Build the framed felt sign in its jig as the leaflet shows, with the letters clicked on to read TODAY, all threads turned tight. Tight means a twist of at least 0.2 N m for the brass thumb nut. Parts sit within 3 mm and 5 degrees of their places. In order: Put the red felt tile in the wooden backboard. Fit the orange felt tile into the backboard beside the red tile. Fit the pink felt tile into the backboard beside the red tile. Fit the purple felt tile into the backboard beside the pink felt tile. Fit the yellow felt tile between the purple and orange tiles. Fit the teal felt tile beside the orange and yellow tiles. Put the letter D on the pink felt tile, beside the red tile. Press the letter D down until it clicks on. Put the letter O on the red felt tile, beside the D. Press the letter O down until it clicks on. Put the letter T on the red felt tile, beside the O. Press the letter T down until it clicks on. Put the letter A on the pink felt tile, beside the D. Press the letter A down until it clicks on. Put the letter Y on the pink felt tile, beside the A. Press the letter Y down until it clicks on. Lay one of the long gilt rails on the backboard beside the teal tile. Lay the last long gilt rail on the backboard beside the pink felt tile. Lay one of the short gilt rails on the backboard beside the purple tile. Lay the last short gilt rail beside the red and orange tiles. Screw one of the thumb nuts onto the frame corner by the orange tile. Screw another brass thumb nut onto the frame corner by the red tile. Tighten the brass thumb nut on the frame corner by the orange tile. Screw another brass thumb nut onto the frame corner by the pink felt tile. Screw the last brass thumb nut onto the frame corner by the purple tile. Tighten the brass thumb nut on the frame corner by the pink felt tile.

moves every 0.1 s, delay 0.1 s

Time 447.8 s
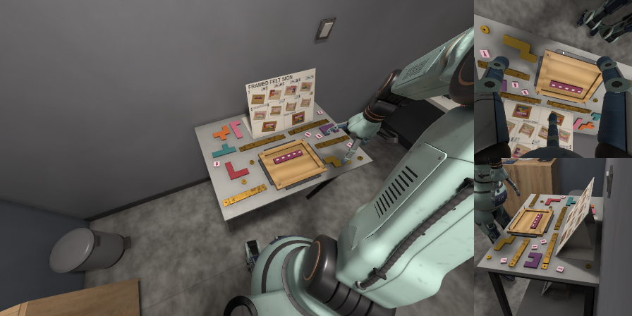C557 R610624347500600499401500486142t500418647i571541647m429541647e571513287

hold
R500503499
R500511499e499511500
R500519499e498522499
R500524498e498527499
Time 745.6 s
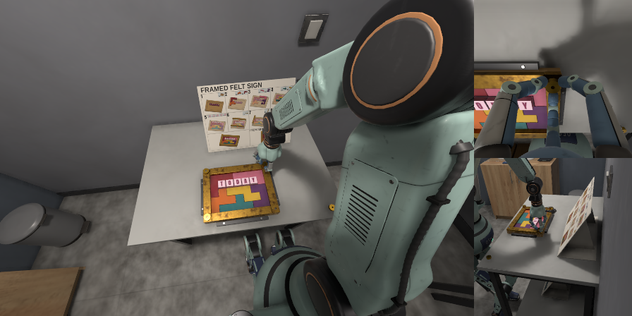C557 R533649339500600500587500451021t500482646i516509646m484510646e545516289

R500500500500555500500i492494496m508492495
R500500500500534500500
R500499500500512500500
Rt500507497i493495497m507493496
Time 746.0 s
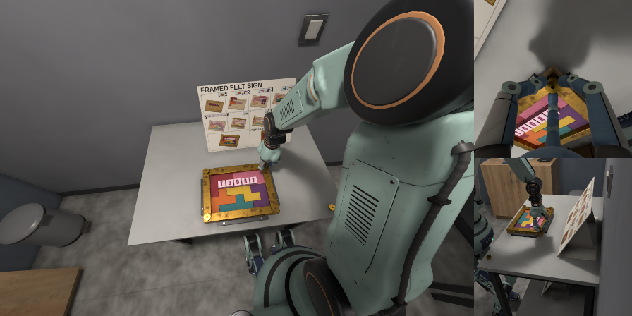C557 R533649339500600500540500408021t500481646i516509646m484509646e545515289

Rt500506498i495496498m505494497
R500500500500499500500t500504498i496497498m504496498
R500500500500494500500t500502499i499499499m501499499
R500500500500489500500t500499500i501500500m499501500
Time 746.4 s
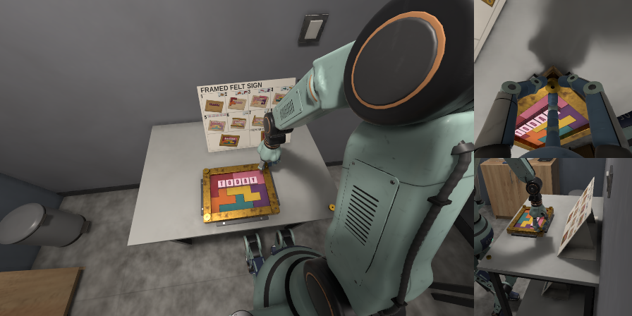C557 R533649339500600500541500409022t500481646i516509646m484509646e545515289

R500500500500487500500t500497500i503501500m498502500
R500499500500485500500m498501500
R500499500500474500500
R500500500500462499500t500499500i501501500m499501500
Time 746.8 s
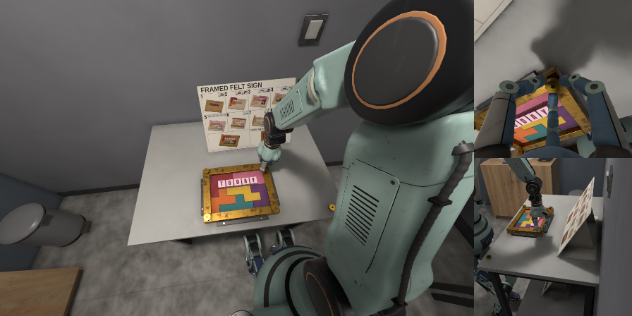C557 R533648339500600500567500426027t500478646i519510646m481510646e545515289

R500500500500452499500t500499500m499501500
R500500500500445500500i501501500m499501500
R500500500500442500500
R501500500500441500500
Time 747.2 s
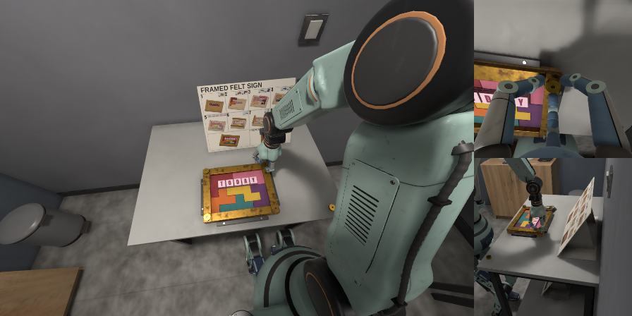C557 R533648339500600500599500485030t500477646i520511646m481511646e545515289

R500500500500441500500
R500500500500441500500
R500500500501441500500
R500500500501441500500
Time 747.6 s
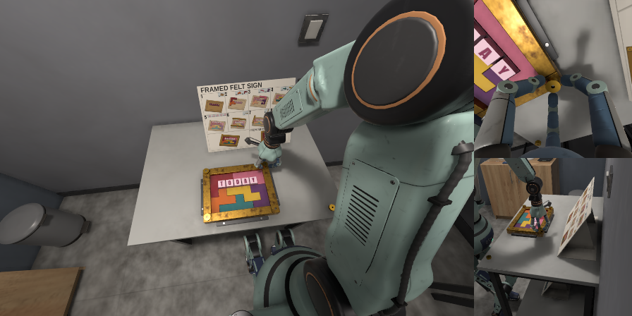C557 R533648339500600500574500568030t500477646i520511646m480511646e545515289

R500500500500440499500
R500500500500442499500
R500500500500442500500
R500500500500440500500
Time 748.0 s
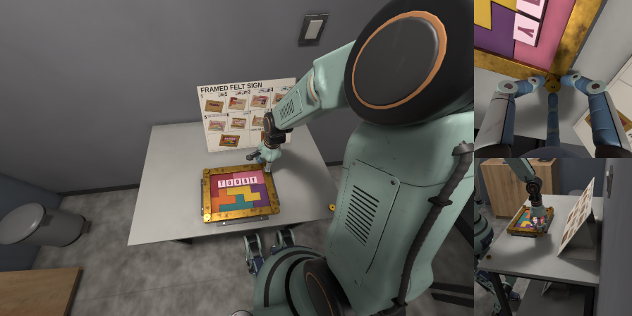C557 R533648339500600500492500600030t500477646i520511646m480511646e545515289

R500500500500442499500
R500500500500442499500
R500500500500440500500
R500500500500442500500
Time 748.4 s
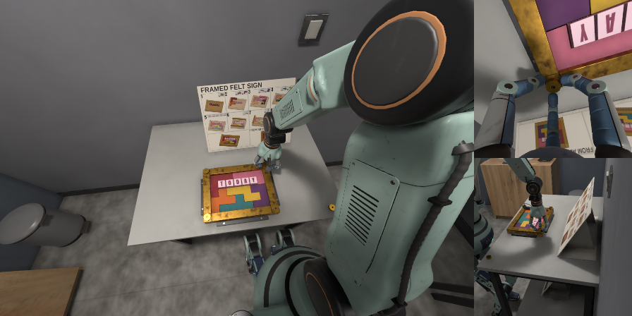C557 R533648339500600500417500556030t500477646i520511646m480512646e545515289

R500500500501442499500
R500500500501441499500
R500500500500442500500
R500500500500442500500
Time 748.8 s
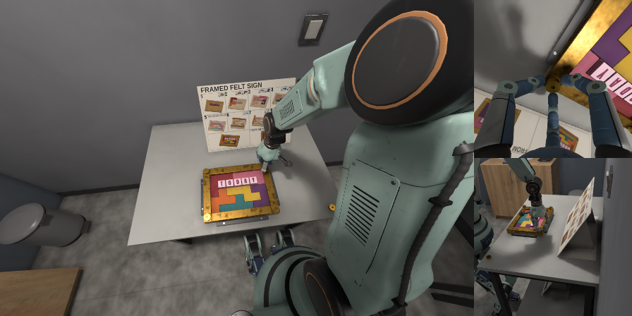C557 R533648339500600500408500461030t500477646i520511646m480512646e545515289

R500500500500441499500
R500500500500442499500
R500500500500440500500
R500501500500445500500
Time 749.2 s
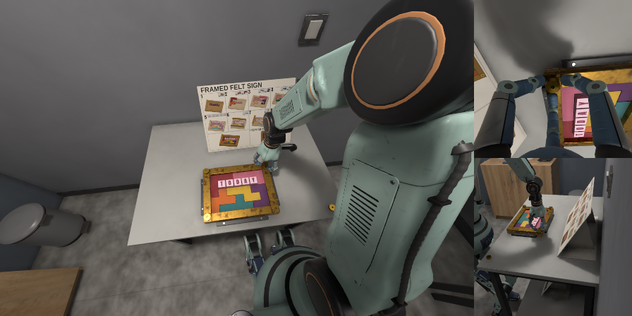C557 R533648339500600500463500407030t500477646i520511646m480512646e545515289

R500501500501466500500
R500500500501488500500
hold
hold
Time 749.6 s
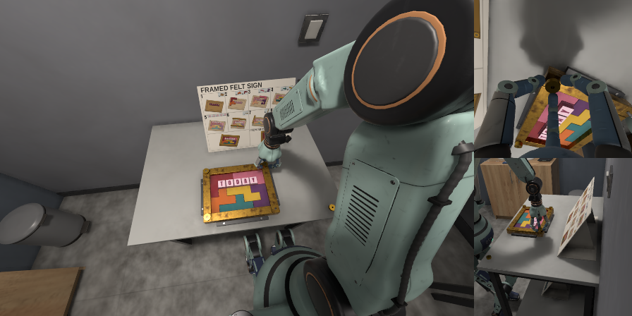C557 R533649339500600500504500400030t500477646i520511646m480511646e545515289

R500500500500506500500t500505500i497499500m504498500
R500500500500511500500
R500500500500513500500t500505500i497499500
R500500500500516500500t500499500i497498500m501499500
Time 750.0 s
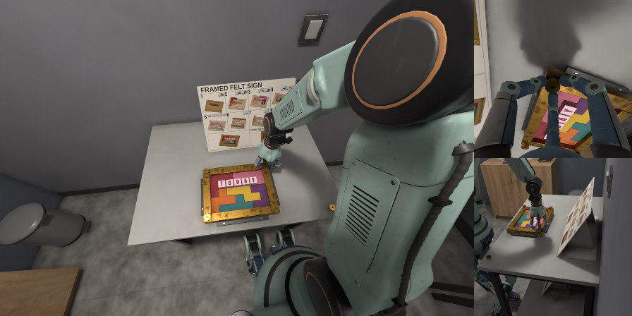C557 R533649339500600500493500400024t500480647i518510646m483510646e545515289

R500500500499526500500t500499500i497498501m499500500
R500500500499538501500t500501500i501500501m500499500
R500500500500548501500t500506498i496499498m505496498
R500500500500555500500t500509497i492496496m509494496
